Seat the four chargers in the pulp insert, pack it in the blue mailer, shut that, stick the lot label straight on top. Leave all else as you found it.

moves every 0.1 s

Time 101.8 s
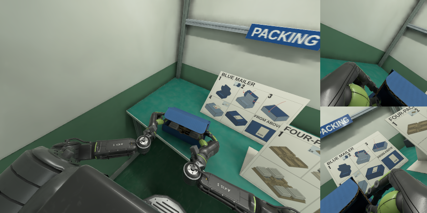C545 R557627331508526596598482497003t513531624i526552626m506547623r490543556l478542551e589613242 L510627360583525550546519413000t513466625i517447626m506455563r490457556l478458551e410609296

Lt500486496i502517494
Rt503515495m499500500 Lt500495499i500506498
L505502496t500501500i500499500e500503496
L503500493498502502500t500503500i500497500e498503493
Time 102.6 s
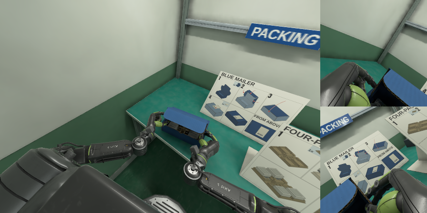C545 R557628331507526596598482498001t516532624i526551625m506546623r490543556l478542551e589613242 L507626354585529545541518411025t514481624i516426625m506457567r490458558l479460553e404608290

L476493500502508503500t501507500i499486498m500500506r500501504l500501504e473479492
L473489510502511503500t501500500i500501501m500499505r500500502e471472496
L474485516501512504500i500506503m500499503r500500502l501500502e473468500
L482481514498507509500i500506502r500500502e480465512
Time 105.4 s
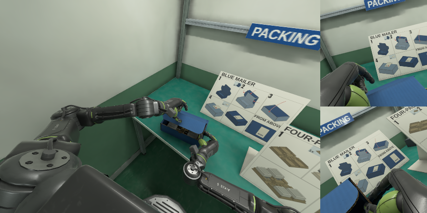C545 R556628331506527596598481499000t518533624i520548625m506546622r490543556l478542551e589613242 L528607344556583500450534420035t515488624i515418625m506457574r490460566l479461560e412587318

R500499499t500503499i500498499m500499500
R499498498t499499499i497500499m500501499e498504495
R497495495t499497500i498503500m500504500e496506492
R494493491499499501500t500495500i498505500m500506500e497506491
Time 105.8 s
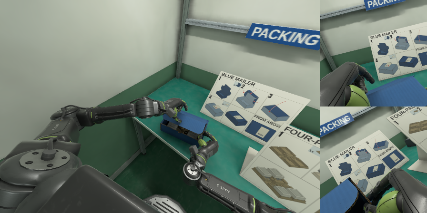C545 R556628330506528596598482499003t519531623i519551625m506547622r490543556l478542551e588614240 L528607344556583500450534420035t515488624i515418625m506457574r490460566l479461560e412587318

R494492486499498500500t498494500i500513500m500513502r500500503l501498503e499507487
R497492481499497499500t498499501i501513500m501512503r500499504l500499503e503508480
R503493478499494499500t497503500i503509500m501510502r500498507l500499504e511505472
R510493478499492498500r500499504l500499502e520498468 L501499499
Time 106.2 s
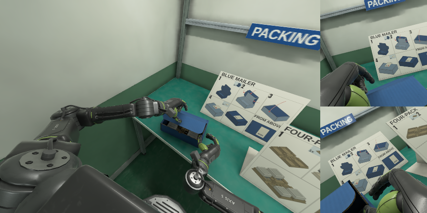C545 R554625323501530595598481505019t517528624i520564625m506561625r490541560l478541554e589617232 L528607344556583500450534420035t515487624i515418625m506457574r490460566l479461560e412587318

R520490479499489497500t499503500i502500500r500500504l501498504e533486468
R526486482497488497500i502499501m500501501r500500502l501499504
R523486493492492498500r500500502l501499503
R516487504487496499500r500500502l500500502
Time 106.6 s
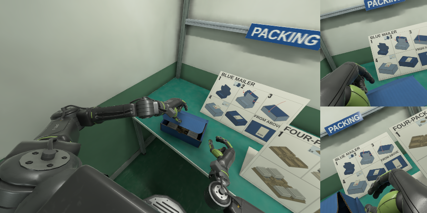C545 R562621317489536593596478520018t516530624i523564626m507563625r490541564l479539559e603609221 L528607344556583500450534420035t515487624i515418625m506457574r490460566l479461560e412587319

R511488509484497500500
R510489510482498500500r500499501e513482515 Lt499501500
R511489510482498500500e512481518
R512488510482498500500
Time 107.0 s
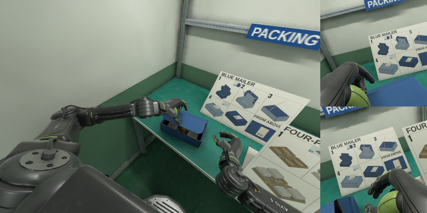C545 R567617321486558580595485528017t516530624i523563626m507563626r490540566l479539560e609602227 L528607344556583500450534420036t516488624i515418625m507457574r490460566l479461560e412587318

R511489511482497500500
R509489514483495500500
R507492521486491499500
R505494528489488498500e505479519
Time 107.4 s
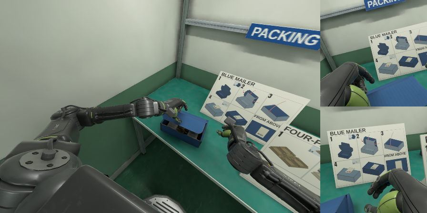C545 R571614327480576562592492539017t516530624i523563626m507563626r490540566l479539560e611594234 L528607344556583500450534420036t515488624i515418625m506457574r490460566l479461560e412587318

R503496532491486498500
R502497533491485498500
R501497534492484498500 Lt499500501
R501497534493484498500
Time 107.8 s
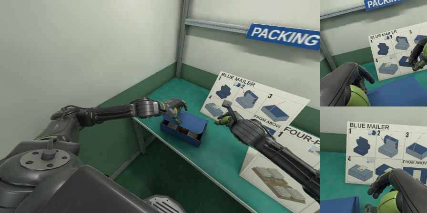C545 R572613341471584546581496559017t516530624i523563626m507563626r490540566l479539560e612587243 L528607344556583500450534420036t515488624i515418625m506457574r490460566l479461560e412587318

R499500534493484498500
R495504533494484497500
R489510532496483497500e487491525 Lt500500499
R484516531498483497500e483495525
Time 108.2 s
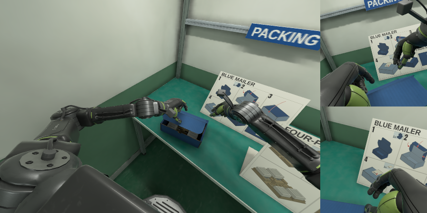C545 R569615355465589529564500577017t516530624i523563626m507563626r490540566l479539560e607581254 L528607344556583500450534420035t515488625i515418625m506457574r490460566l479461560e412587318

R481519531499483497500e479498525
R480520530499483498500
R482519527499484498500
R485518522500487498500 L500500498501500499500
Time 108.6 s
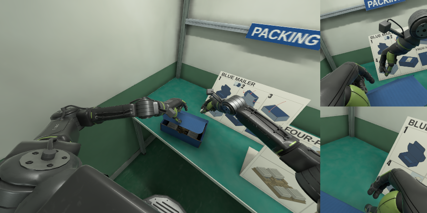C545 R561623368461591518543501590017t516530624i523563626m507563626r490540566l479539560e598580265 L528607344556583500450534420035t515487624i515418625m507457574r490460566l479461560e412587318

R489518514500491498500e482498514 L499506497503500498500t499501500
R493519505500495499500 L499513496505500497500
R497517500 L501516498506500497500
R498517497 L503517502506500497500
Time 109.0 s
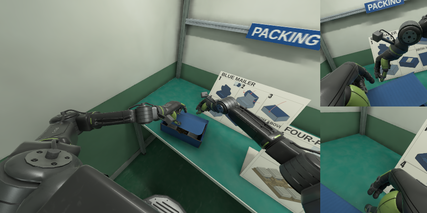C545 R558631372461591514534500594017t516530624i523563626m507563626r490540566l479539560e592581269 L528611343559581505451540422035t515488624i515419625m506457574r490460566l479461560e411590315

R500510497 L505516505505500497500
L505515507
L506512509500500500500
L507512510497500502500
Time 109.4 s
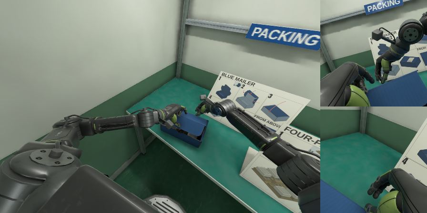C545 R558633372462591514534500594016t516532624i523563626m507563626r490540566l479539560e592582269 L529616346561579508452545424039t515492624i515418625m506457574r490460565l479461560e412595313

Rt499498501 L506511510494499503500t499495500
Rt499496501 L505509509492499505500t499492500
R500501499 L505508507491500505500t500490500r500499503
Rt499494502 L505506505492500504500t501488500r500500503
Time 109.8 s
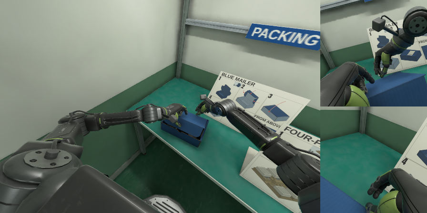C545 R558633372462591514534500594014t515534624i523563626m507563626r490540566l479539560e592582269 L531621349555583500450533420043t514495624i515419625m506457574r490460565l479461560e416592317

Rt499493502 L502506502495500503500t501486500e505494507
L500507499t501485500e501497503
Rt499492501 L499508497t502485500r500500502
L498508496t502484500
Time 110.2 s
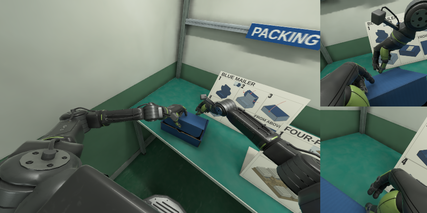C545 R558633373461591514534500594015t516533624i523563626m507563626r490540566l479539560e592582269 L531623349552585496448528419040t514492624i515419625m506457574r490460566l479461560e416591319

Rt498491501 L498507496
L498507496t502485499
Rt498492501 L499505497
Rt498492501 Lt503486498r500501502
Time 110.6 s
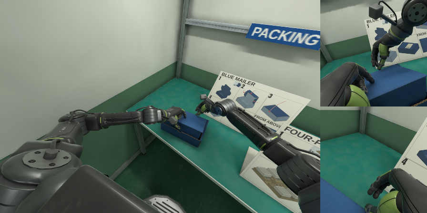C545 R558633373461591514534500594017t516531624i523563626m507563626r490540566l479539560e592582269 L530626347552585496448528419036t514488625i515419625m507457574r490459566l479461560e415592317

hold
hold
R502490496t498486501i500506500m500506500 L499500497495499502500
R506478494t498474500i500515500m500515500 L497500494491499504500r500501501
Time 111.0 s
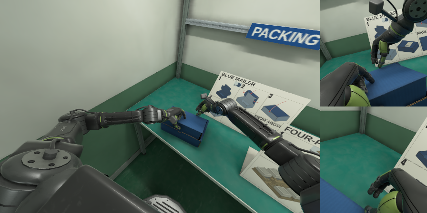C545 R559630372462591514534500594028t514523625i523566626m507566626r490540566l479539560e592582268 L529626346550586492448523418033t516485624i515417625m507457574r490460568l479461560e416591317

R513466492502501500500t499476499 L497499493490499505500t501489499
R520459491505502500500t501494499e523484489 L497501493490500505500t501493499i500503500r500501499
R530461489507503499500t501505500 L498503494491500506500t500497499i500506500
R538467487509503499500 L498504495491500506500t500501500i500509500r500500499
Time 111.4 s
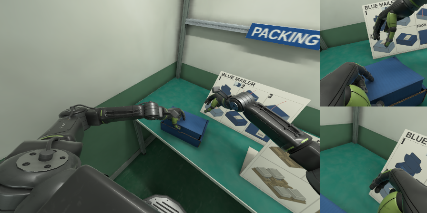C545 R569615368463590523538492592051t515512624i523578626m507578626r490540566l479539560e602576263 L528627344543588481447508416027t517477623i515415625m506457574r490461567l479461560e417588320

R541471485510504500500t501505501 L499504496491500505500t499507501i500509500r500499499
R541470485510504500500t500502500 L500503497492500505500t498509501i500508500
R540470486508503499500t500501500 L500503497493500505500t499508501
R539469487507503499500e519488477 L499503498493500504500
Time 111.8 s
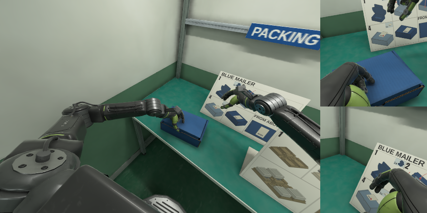C545 R586602363466587537542479588048t515515625i523578626m507578626r490540566l479539560e612574250 L527629343537588471447494415033t515486624i515420625m506457574r490460566l479461560e419586323

R538471488507503500500e517487478 L499505498494500504500
R536476488506502500500 L499506499495500503500
R530485490505502499500 L500506499496500503500i500501500
R521494493504502499500 L500505499496500502500
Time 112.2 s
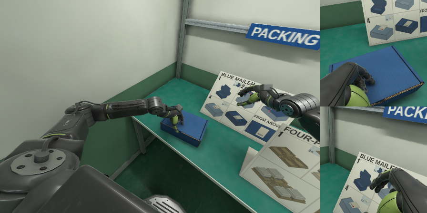C545 R601594359468583545545472585048t515515625i523578626m507578626r490540566l479539560e619570241 L527631343533588465447486416033t515487624i515422625m506457574r490460566l479461560e421586324

R510499496 L499492502i499500500
L498479506500501499500i500499500
L494474523502504496500i500497500
L489478538502507492500
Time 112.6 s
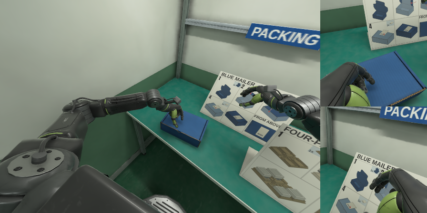C545 R603594358468583546546471584048t515515625i523578626m507578626r490540566l479539560e619571240 L526624349535586463443488418034t515487624i515420625m506457574r490460566l479461560e420583325

L486483547502508490500i500498500
L486487547503508490500
L489490537503506492500
L493492525502505494500
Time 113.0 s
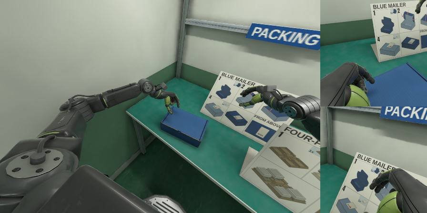C545 R602594358468583546546471584048t515515625i523578626m507578626r490540566l479539560e619571239 L521619367542582462434498425035t515487624i515419625m506457574r490460566l479461560e419581325

L496495512
L499498503
hold
hold
hold
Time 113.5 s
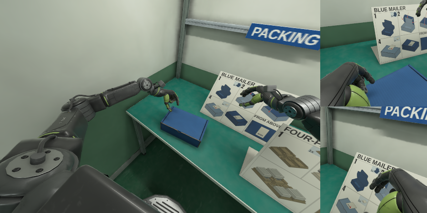C545 R602594358468583546546471584048t515515625i523578626m507578626r490540566l479539560e619571239 L521618369543582461433500426035t515487624i515419625m506457574r490460566l479461560e420581326

hold
L499499499
L498500499
hold
L499499499
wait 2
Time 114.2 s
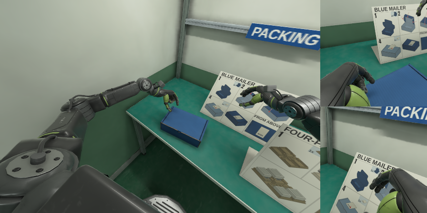C545 R602594358468583546546471584048t515515625i523578626m507578626r490540566l479539560e619571239 L520618369543582461433500426035t515487624i515419625m507457574r490460566l479461560e420581325

B500498500
B499492501
B498482503
B498472504
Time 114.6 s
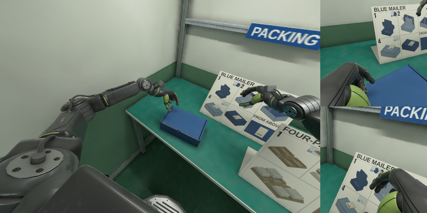C545 R603594358469583546546471584048t515515625i523578626m507578626r490540566l479539560e621570238 L521619369543582461433500426035t515487624i515419625m507457574r490460566l479461560e422581324

B498463505
B497456506
B496450507
B496444508
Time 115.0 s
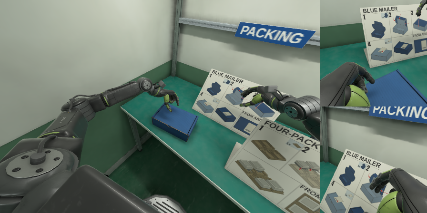C545 R603594358468583546546471584048t515515625i523578626m507578626r490540566l479539560e620571239 L521618369542582461433500426035t515487624i515419625m506457574r490460566l479461560e420581325

B495440508
B495437509
B495436509
B496437509
